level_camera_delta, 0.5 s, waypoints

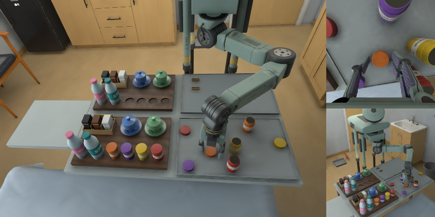R 114 770 435, 1 100 0, 96 -1 -30, 57. Base. Camera 804, -8 76 65, 100 10 0

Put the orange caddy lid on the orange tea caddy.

R500503500500500500471 B500500500
